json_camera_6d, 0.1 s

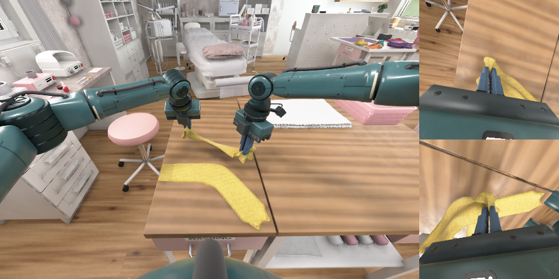R 113 34 538, -11 80 59, 53 55 -65, 5. L -84 -54 632, 3 45 89, 100 -3 -2, 4. Base. Head 0 40. Camera 1281, 0 -77 -64
{"right": {"position": [0.113, 0.034, 0.538], "rotation": [0.843, -0.240, 0.482, 0.527, 0.549, -0.649], "gripper": 0.005}, "left": {"position": [-0.084, -0.054, 0.632], "rotation": [-0.017, -0.893, 0.449, 0.999, -0.028, -0.017], "gripper": 0.004}, "base": [0.000, 0.000, 0.000], "head": [0.002, 0.700]}

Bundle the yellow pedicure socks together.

{"right": {"position": [0.119, 0.046, 0.521], "rotation": [0.842, -0.238, 0.483, 0.528, 0.546, -0.650], "gripper": 0.000}, "left": {"position": [-0.079, -0.042, 0.615], "rotation": [-0.017, -0.892, 0.452, 0.999, -0.027, -0.017], "gripper": 0.000}, "base": [0.000, 0.000, 0.000], "head": [0.001, 0.699]}
